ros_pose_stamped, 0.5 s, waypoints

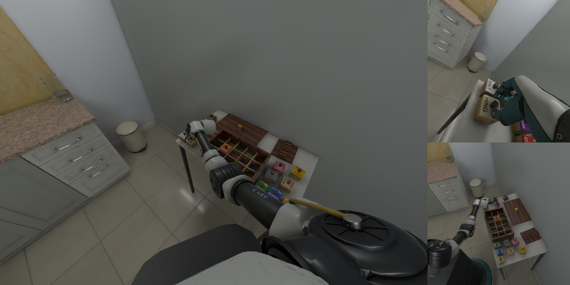R 702 -118 69, 21 8 -97, 91 34 22, 22, tips 15 29 124, 24 66 126, 6 65 125, -10 40 66, -22 39 60. Base. Camera 68 -30 699, 63 -23 -74, -35 -94 0
pose: {position: {x: 0.7023, y: -0.1180, z: 0.0686}, orientation: {x: 0.568, y: 0.816, z: 0.093, w: 0.064}}
gripper: {position: 0.0220}
thumb: {thumb_x: 0.0149, thumb_y: 0.0285, thumb_z: 0.1245}
index: {index_x: 0.0242, index_y: 0.0658, index_z: 0.1259}
middle: {middle_x: 0.0064, middle_y: 0.0652, middle_z: 0.1254}
ring: {ring_x: -0.0097, ring_y: 0.0403, ring_z: 0.0661}
little: {little_x: -0.0216, little_y: 0.0388, little_z: 0.0597}
base: {forward: 0.0000, left: 0.0000, turn_left: 0.000}

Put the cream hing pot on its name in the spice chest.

pose: {position: {x: 0.7031, y: -0.1176, z: 0.0610}, orientation: {x: 0.567, y: 0.816, z: 0.093, w: 0.065}}
gripper: {position: 0.0222}
thumb: {thumb_x: 0.0149, thumb_y: 0.0284, thumb_z: 0.1245}
index: {index_x: 0.0242, index_y: 0.0650, index_z: 0.1259}
middle: {middle_x: 0.0064, middle_y: 0.0651, middle_z: 0.1253}
ring: {ring_x: -0.0097, ring_y: 0.0403, ring_z: 0.0657}
little: {little_x: -0.0214, little_y: 0.0392, little_z: 0.0593}
base: {forward: -0.0001, left: 0.0000, turn_left: 0.000}
